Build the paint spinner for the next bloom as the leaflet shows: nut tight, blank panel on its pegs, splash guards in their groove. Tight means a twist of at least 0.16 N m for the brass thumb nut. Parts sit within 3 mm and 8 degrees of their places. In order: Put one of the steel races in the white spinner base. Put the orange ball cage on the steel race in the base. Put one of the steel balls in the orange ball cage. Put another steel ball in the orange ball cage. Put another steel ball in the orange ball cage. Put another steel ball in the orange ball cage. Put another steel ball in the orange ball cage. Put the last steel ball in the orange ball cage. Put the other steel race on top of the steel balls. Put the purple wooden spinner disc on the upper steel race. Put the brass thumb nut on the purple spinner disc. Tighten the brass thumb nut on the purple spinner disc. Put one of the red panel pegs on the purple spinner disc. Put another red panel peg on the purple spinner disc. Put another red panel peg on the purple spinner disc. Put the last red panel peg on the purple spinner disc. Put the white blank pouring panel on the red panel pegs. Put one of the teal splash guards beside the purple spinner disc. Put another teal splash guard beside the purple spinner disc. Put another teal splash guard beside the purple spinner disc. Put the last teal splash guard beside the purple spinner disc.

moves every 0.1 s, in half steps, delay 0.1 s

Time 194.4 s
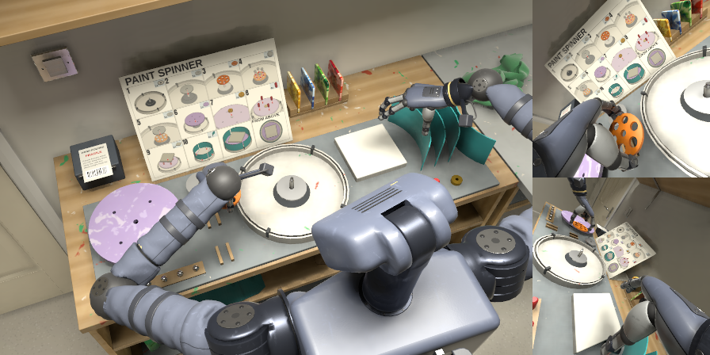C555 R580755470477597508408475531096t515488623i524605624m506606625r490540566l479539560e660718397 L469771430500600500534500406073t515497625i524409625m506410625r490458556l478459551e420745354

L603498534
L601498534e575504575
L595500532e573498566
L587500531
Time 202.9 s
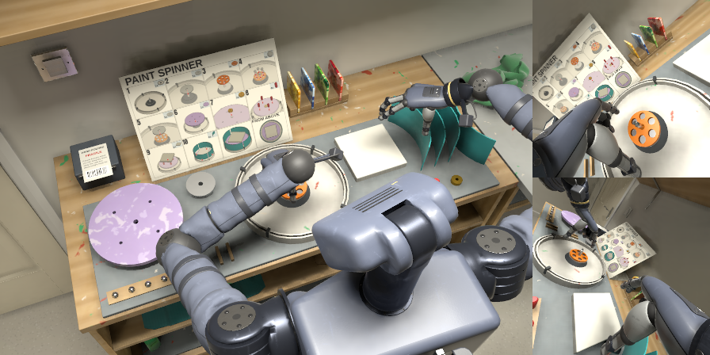C555 R581755470477597508408475531096t515488623i524605624m506606625r490540566l479539560e660718397 L504773439498600499535500406065t515509624i515401625m506457574r490460566l479461560e446750378

L438508447500506498500t500491497i501511483
L423510435500508498500t500490492i501511486
L418510430500508500500t501487483i502510490
L417510425500508500500t501490485i501509498
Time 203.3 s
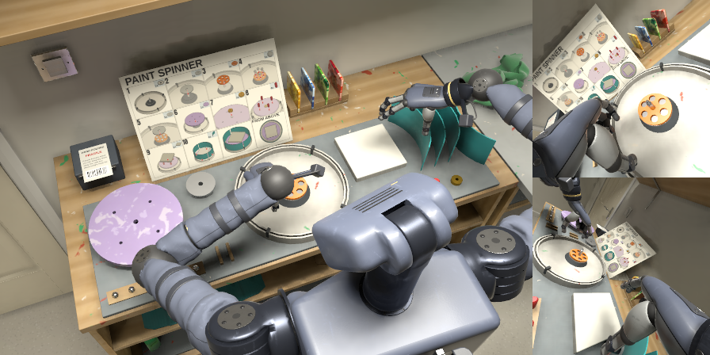C555 R581755470477597508408475531096t515488623i524605624m506606625r490540566l479539560e660718397 L492775428499600499531500405040t515494622i516422610m506456574r490460566l479461560e433751367

L417510425500508500500t501489490i501505500
L416512427500508498500t500493498i500501500e421464379
L414512427500508498500t500497499i501503499m500500499r500500499l500500499
L415512425498510500500t500497499i500502500m500500501r500500501l501500500
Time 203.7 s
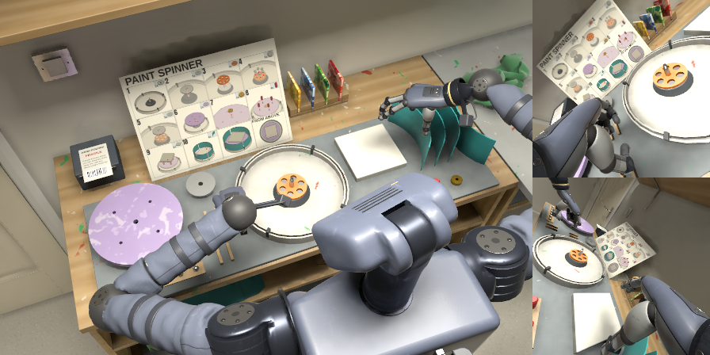C555 R581755470477597508408475531096t515488623i524605624m506606625r490540566l479539560e660718397 L472778411499600500524500403022t516480608i517429608m506456574r490460566l479461560e412744336

L416512427498510500500i500502500m500500501r500500501
L421518432500508498500t501497499m500500501r500500501
L430528439500506498500t500499499i500502499m500500499r500500499
L451542456500504500500t501496499i501505498m500500497r500500497l500499498
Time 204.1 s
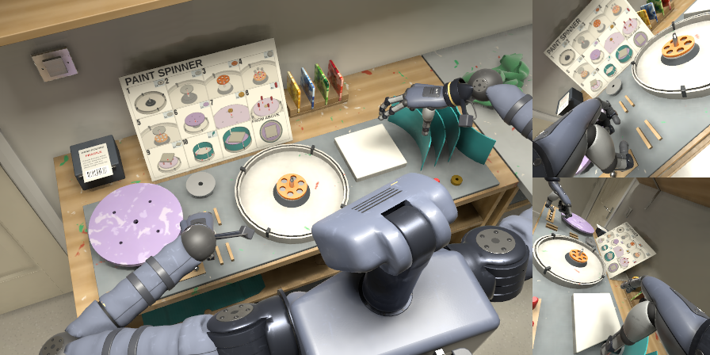C555 R581755470477597508408475531096t515488623i524605624m506606625r490540566l479539560e660718397 L455781395500600500518500402018t517477606i517431608m506456575r490460567l479461560e405727308

L472552477500502500500t500499500i500499500m500500499r500500499l500499500
L490546491m500500501r500500501
L496530499i499497501l500500501
L500516500r500500501
